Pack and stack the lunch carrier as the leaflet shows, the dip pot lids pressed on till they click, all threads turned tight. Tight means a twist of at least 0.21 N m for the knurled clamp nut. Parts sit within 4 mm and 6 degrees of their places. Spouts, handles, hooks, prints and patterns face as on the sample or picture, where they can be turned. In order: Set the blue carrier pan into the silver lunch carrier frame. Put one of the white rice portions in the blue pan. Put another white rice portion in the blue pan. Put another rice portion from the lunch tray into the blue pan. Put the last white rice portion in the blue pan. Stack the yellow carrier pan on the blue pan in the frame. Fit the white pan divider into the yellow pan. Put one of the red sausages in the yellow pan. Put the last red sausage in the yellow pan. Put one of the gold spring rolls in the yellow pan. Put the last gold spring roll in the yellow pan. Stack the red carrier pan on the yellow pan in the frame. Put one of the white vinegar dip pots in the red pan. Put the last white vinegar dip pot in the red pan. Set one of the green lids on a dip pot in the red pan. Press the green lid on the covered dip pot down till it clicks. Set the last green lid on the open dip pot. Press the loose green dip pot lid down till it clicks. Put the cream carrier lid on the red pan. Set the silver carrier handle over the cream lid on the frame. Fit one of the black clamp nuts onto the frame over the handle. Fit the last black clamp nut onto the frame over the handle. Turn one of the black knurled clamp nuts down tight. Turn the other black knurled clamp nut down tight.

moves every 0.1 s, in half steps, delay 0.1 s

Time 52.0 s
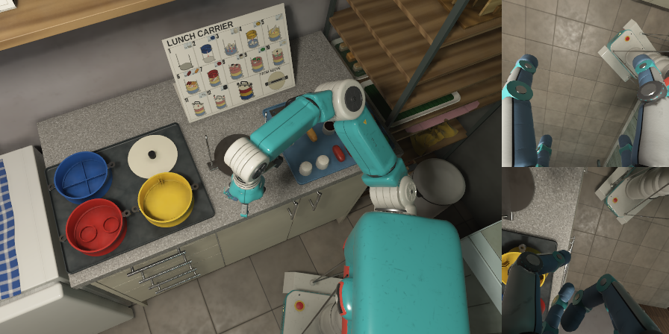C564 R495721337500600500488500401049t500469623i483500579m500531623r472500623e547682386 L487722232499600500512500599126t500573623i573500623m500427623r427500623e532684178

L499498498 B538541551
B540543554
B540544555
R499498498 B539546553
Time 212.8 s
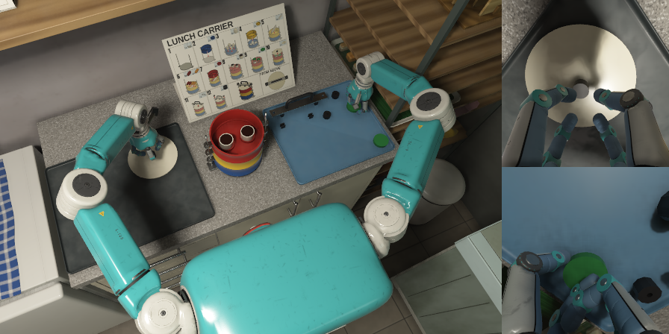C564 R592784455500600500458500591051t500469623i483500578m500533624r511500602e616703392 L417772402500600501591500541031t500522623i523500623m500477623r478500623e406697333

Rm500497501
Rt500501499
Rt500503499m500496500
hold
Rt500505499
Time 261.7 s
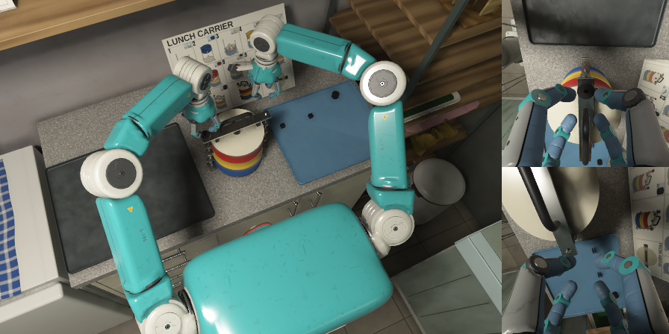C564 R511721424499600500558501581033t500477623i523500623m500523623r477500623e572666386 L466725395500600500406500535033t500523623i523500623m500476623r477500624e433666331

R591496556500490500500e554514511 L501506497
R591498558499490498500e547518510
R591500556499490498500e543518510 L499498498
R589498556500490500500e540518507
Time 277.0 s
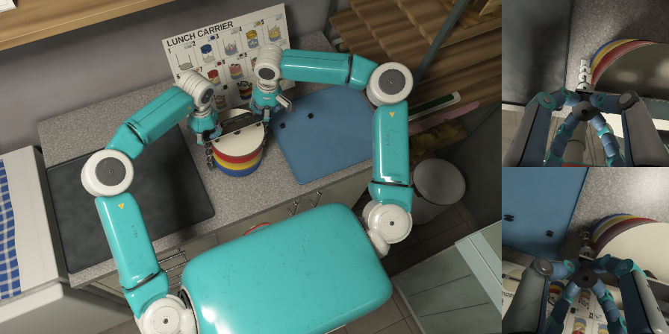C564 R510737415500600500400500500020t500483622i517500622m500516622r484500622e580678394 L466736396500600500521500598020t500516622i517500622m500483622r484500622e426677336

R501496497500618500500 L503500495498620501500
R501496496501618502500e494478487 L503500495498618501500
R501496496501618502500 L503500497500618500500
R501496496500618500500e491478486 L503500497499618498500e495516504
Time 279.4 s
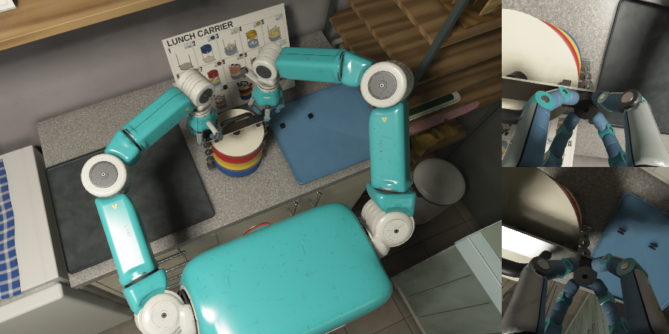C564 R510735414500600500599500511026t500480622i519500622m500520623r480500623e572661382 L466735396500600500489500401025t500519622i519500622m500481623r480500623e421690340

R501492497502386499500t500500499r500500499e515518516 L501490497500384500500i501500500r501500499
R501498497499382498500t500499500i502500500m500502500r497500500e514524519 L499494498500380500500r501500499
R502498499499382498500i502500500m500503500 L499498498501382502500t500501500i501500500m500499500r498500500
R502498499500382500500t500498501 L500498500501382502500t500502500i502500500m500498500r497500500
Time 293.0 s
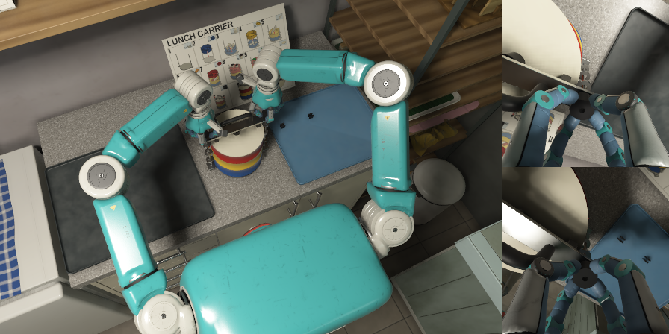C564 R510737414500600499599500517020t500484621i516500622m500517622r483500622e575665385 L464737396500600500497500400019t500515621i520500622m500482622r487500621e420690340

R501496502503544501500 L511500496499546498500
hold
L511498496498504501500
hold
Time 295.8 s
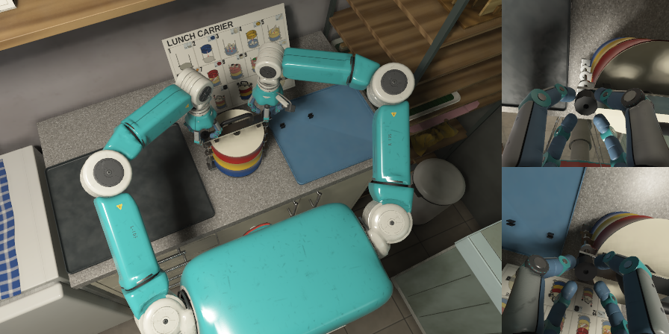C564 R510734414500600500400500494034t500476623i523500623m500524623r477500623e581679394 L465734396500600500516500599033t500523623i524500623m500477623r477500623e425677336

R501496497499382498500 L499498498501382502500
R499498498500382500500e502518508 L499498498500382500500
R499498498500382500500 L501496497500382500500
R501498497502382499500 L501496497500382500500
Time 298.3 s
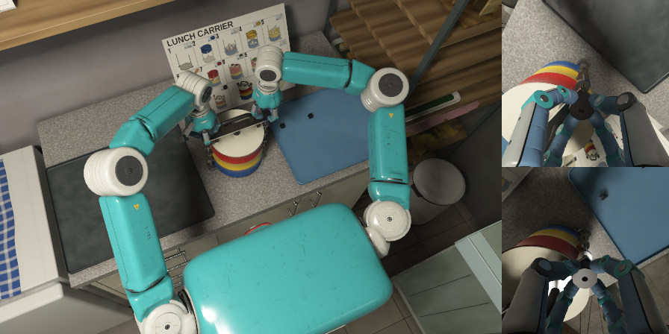C564 R511737414501600500542500409020t500484622i516500622m500517622r482500622e582689398 L465737396500600500402500478020t500514622i520500622m500481622r486500622e434667333

R499498498500618500500t500527481i461500467m500463469r540500467e500484494 L500498494500620500500t500472479i458500466m500541465r535500468
R500496500500618500500t500530477i459500461m500460463r542500461 L500498492499620503500
R500496500501618502500t500531475i458500458m500459461r543500459 L498500492499618503500
R500496500501620502500e500480492 L498500492500618500500t500473479m500540466
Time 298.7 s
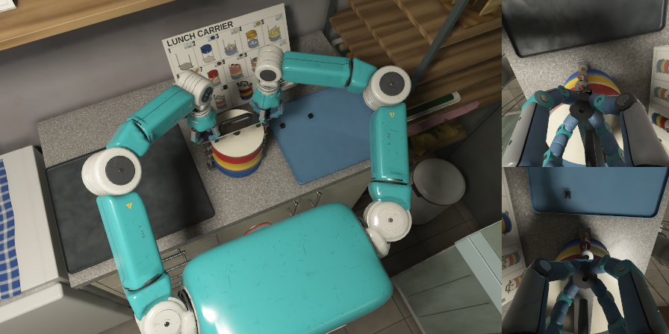C564 R511737414500600500456500410020t500484621i516500622m500517622r482500622e582686397 L466737397500600500422500562019t500514622i520500622m500482622r487500622e430672335

R500496500500618500500 L496498493500618500500i459499467r534499469
R500496500500618500500 L494500494498620501500e485518505
R500496500500620500500 L494500494498618501500e487516504
R500496500500620500500 L492500496500618500500i458499466r535499469
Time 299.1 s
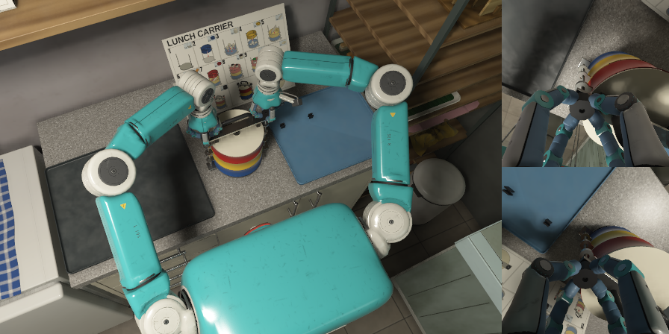C564 R511737414500600500403500477020t500484621i516500622m500517622r482500622e581682395 L466737396500600500499500600019t500514622i520500622m500482622r487500621e427677337

R500496500500620500500e496478489 L492500496500620500500t500472478i458499465m501541464r535499468
R503496501500618500500 L491500499500618500500
R503496501500618500500 L492500500500618500500
R503496501500618500500e495478489 L492500502500618500500
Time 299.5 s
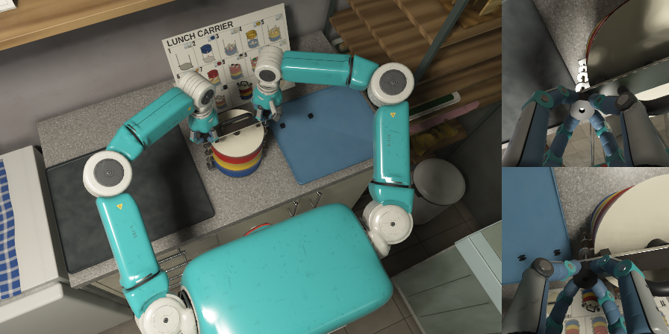C564 R510737414500600500421500561020t500484621i516500622m500517622r482500622e580678393 L466737396500600500577500564019t500514622i520500622m500482622r487500621e424681338

R503496501500618500500 L496500501500618500500
R503496503500618500500e493476485 L498500501500618500500e493514504
R505496503500620500500 L501500502500618500500
R505496503500620500500 L501500502499618498500i458499465m501542463r535499468
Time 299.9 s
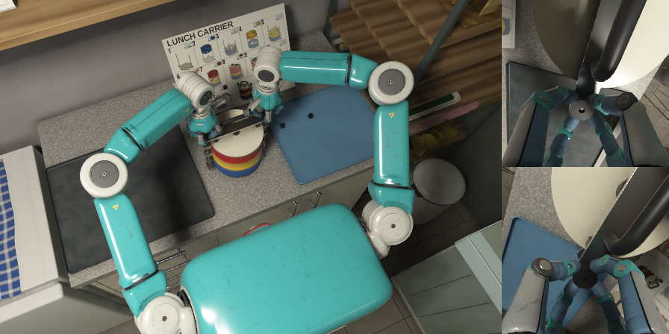C564 R510737413500600500498500600020t500484621i516500622m500517622r483500622e579673391 L465737395499600500598501480019t500514622i520500622m500482622r487500621e422685339

R505496503500618500500e491474484 L503500503499620498500i458499464m501542463r535499468
R504496505499622498500 L510498499501622502500t500471477i457500463r536500465
R503496503499620498500e481474481 L508500500501620502500
R503496503498616501500 L510500499500618500500
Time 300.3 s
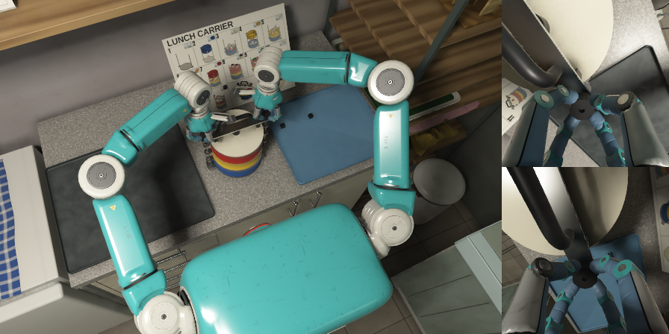C564 R510737413500600500576500565020t500484621i516500622m500517622r482500622e577668388 L464737396501600500547500412019t500514622i520500622m500482622r487500621e421689340

R503496503500600500500 L512498498500600500500
R503494501500578500500 L511498496498578501500e505502503
R503494501503542501500 L511498496500546500500i457500462m500542462r537500463
R501496502503514501500
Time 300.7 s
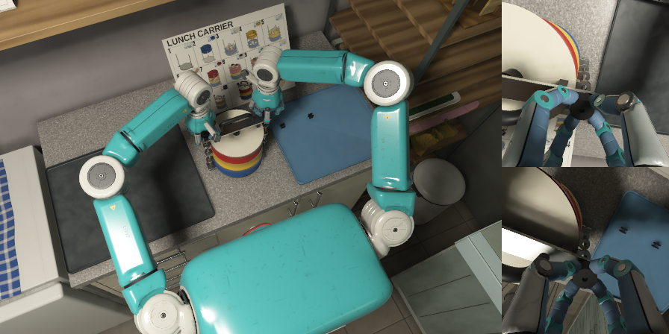C564 R510737413500600499600500496020t500484621i516500622m500517622r482500622e575664385 L464737396500600500476500403019t500514622i520500622m500482622r487500621e420691340

hold
hold
hold
hold
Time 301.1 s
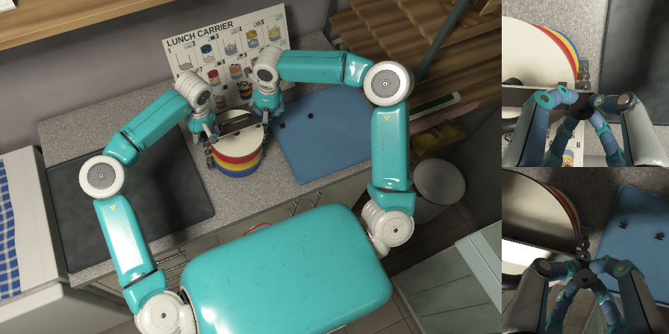C564 R510737414500600500599500489020t500484621i516500622m500517622r482500622e574663384 L464737396500600501469501405018t500514622i520500622m500482622r487500621e420691340

hold
R501494502t500519488i472500481m500472482r529500481 Lt500482489i471500483m500528483r524500483
R500492500500496500500t500502499i497500499m500497499r504500499 L510496497498498501500t500498499i497500499m500503499r503500499
R502488499500482500500t500499500i501500500m500501500r499500500 L510490497498484501500t500501500i501500500m500499500r499500500
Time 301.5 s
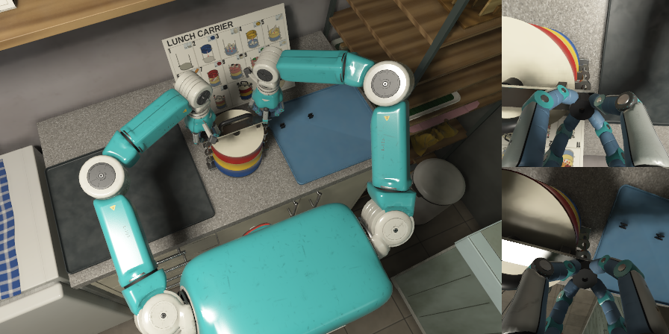C564 R511737414500600500599500489020t500484621i516500622m500517622r482500622e574663384 L464737396500600501469501405019t500515622i520500622m500482622r487500621e420691340

R501484497501462502500t500498500i502500500m500502500r498500500e506498498 L510486499500464500500t500502500i502500500m500498500r498500500
R501482497503432501500t500498499i502500499m500502499r499500499 L508484498500432500500t500503499i503500499m500498499r498500499
R501484496502404499500r500500499 L506484498502402499500t500501499i503500500
R501492497499390498500t500499500i504500500m500501500r499500500 L504490499501390502500i501500500m500498500
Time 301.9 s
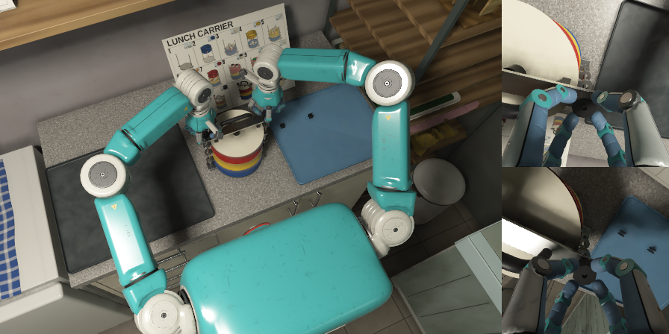C564 R510735414500600500598500518026t500481622i518500622m500520622r479500623e576664384 L465735396500600500496500400026t500519623i522500622m500480622r482500623e421689340

R502496499500390500500t500498501i504500501m500502501r498500500e512522517 L502496499500388500500i498500500m500499500
R501498497500390500500t500497502m500502501r498500501 L500496500500388500500t500501500r498500500
R501498496500388500500i502500501m500502501 L499496496500388500500
R501498497500388500500t500498501e506520513 L501496497501390502500t500502501i500500501m500500501r496500501
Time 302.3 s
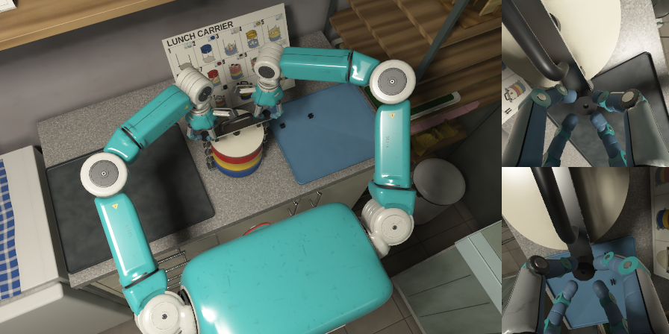C564 R510734414500600500553500585030t500479622i522500623m500522623r478500623e578669388 L465734396500600500572500430027t500519622i522500622m500478622r482500621e422686339

R502498499502388499500i501500500r499500500 L501498497501388502500t500503501i501500501m500499501r496500501
R499498496502390499500i501500500 L501498497500388500500e509480495
R501498497501390497500 L499496498500388500500i501500500m500499500r497500501
R502496499502388499500e504518511 L499496498500388500500
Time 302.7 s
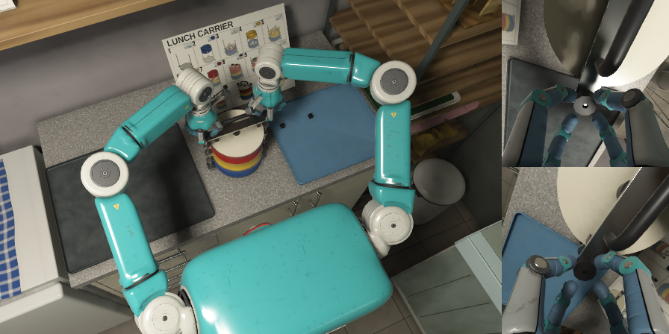C564 R510735413500600500472500596033t500477623i523500623m500523623r477500623e580674391 L465734396500600500600500507031t500522623i523500623m500478623r479500622e423683338

R501496497500388500500 L501498497500390500500t500501500m500499500
R499498498500390500500 L499498498501390502500
R501498497499390498500e500518508 L501496497501388502500
R502498499502390499500 L502496499500388500500
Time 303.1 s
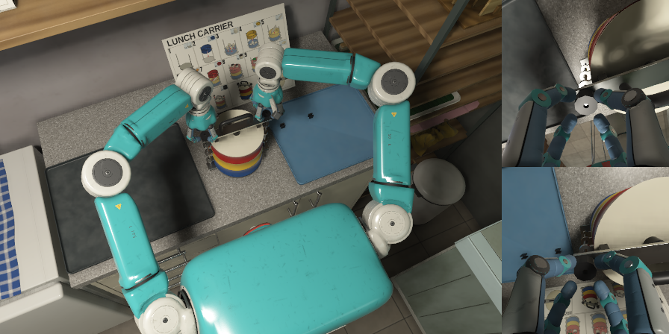C564 R510734413500600500410500543033t500477623i523500623m500523623r477500623e581678394 L465734396500600500562500578033t500523623i523500623m500477623r477500623e425679337

R501498497502388499500 L501496497500388500500
R501498497500388500500e500516508 L499498498500388500500
R499498498499390498500 L499498498501390502500
R499496498502390499500 L499496498501390502500
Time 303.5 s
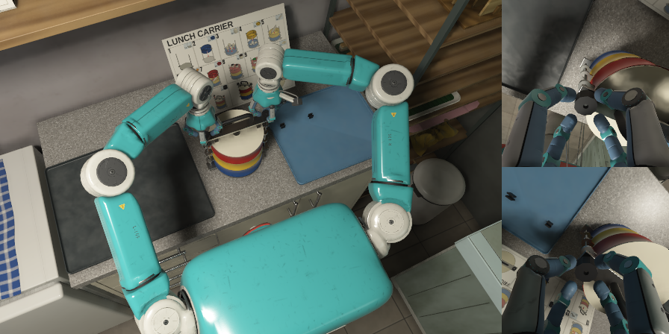C564 R511735413500600500408500462033t500477623i523500623m500523623r476500623e582682395 L465734396500600500482500598033t500523623i523500623m500477623r477500623e427675336

R501496497500388500500e502516506 L499496498502388499500
R501496497500388500500 L499496498502388499500e520474490
R499498498500390500500 L499496498500388500500
R501500497502388499500 L501498497500388500500
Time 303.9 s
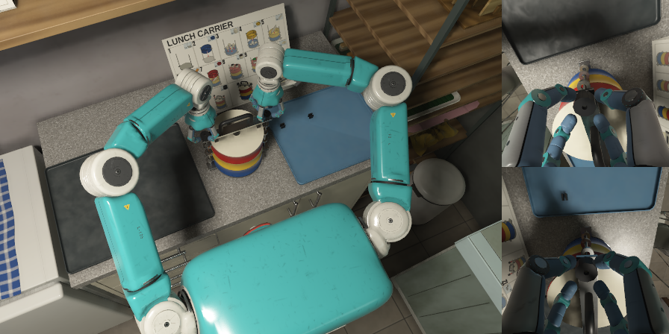C564 R511734414500600500466500406033t500477623i523500623m500523623r476500623e582685397 L465734396500600500415500553033t500523623i523500623m500477623r477500623e430670334

R501504497502392499500e500516506 L502502499500392500500
R499506498500408500500 L499506498500408500500
R499508498500428500500 L499506498500430500500
R501504497500460500500 L499504498500460500500
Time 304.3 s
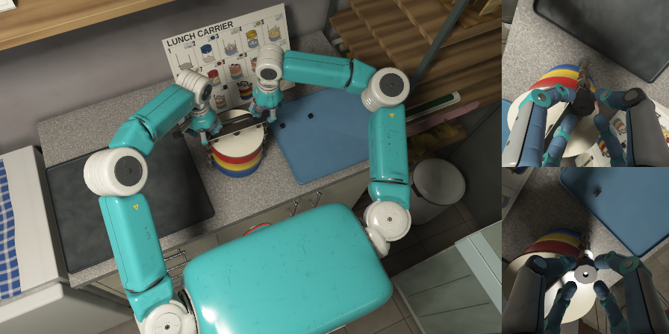C564 R511736414500600500542500409033t500477623i523500623m500523623r477500623e582689398 L465735396500600500403500478033t500523623i523500623m500477623r477500623e435666332

R501500497 L502500499
R501498497500498500500
hold
hold
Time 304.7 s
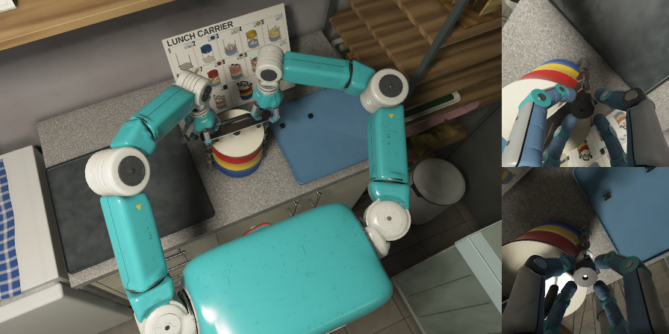C564 R511737413500600500558500418033t500477623i523500623m500523623r477500623e582691399 L465736396500600500408500461033t500523623i523500623m500477623r477500623e436666332

Rt500504500i496500500m500496500r504500500 L501500497t500497500i496500500m500503500r504500500
R500498500t500505500i495500500m500495500r505500500 Lt500496500m500504500
Rt500505500i495500500m500495500 Li496500500r505500500
R501498497500504500500t500505500i495500500m500495500r505500500 L499498498501502502500t500496500i501500500m500499500r505500500
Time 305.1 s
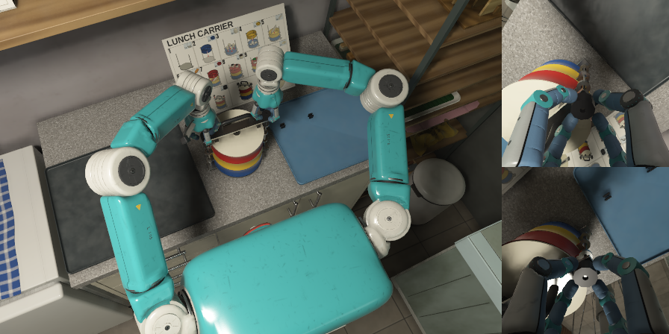C564 R511737414500600500558500418026t500481623i520500623m500520623r480500623e582691399 L465737396500600500408500461028t500520623i521500623m500479623r480500623e436666332

R501498497502516499500t500501499i498500499m500498499r502500499 L499498498501516502500t500496500i501500500m500499500r505500500
R499500498500536500500t500514492i479500488m500479488r521500488e499488496 L499500498500536500500t500496501
R499500498500568500500t500526482i465500473m500464472r536500473 L501500497500568500500t500498498i492500497m500507497r506500497
R501498497500598500500t500531476i459500463m500458462r541500463 L503500497500598500500t500487492i477500488m500523488r521500487
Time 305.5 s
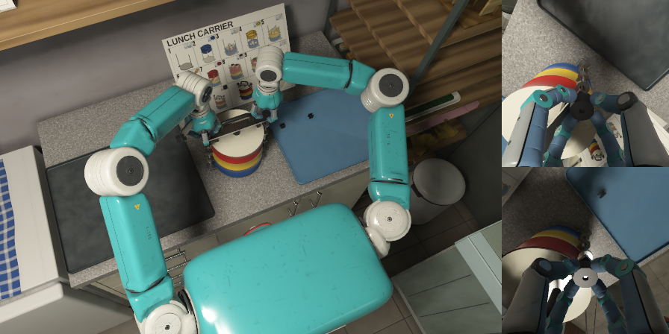C564 R511737413500600500540500408022t500483622i517500622m500518623r482500622e582690398 L465737396500600500402500480025t500516623i522500623m500478623r483500624e435667333

R501498497500610500500t500531475i459500461m500458460r541500461 L503500497498610501500t500478485i466500477m500535477r533500475
R499496498501612502500t500531475i459500461m500458460r541500461e500482494 L501498496498612501500t500473479i460500467m500541466r540500464
R499496498501612502500m500458459 L500498494500614500500t500471476i458500462m500543461r542500458
R499496498500612500500i459500460 L500498494500614500500
